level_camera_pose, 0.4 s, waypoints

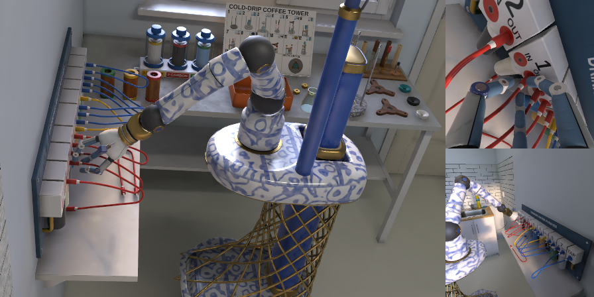R -243 1064 1295, -75 66 -8, -42 -37 83, 24, tips 0 -19 147, 18 11 147, -17 11 146. Base. Camera 1253, 9 59 80, 99 -14 0
R439766574425566492458463583024t500500500i500500500m500500500 B500500500

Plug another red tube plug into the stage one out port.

R444761574432573490447462576025i498497499m496500501
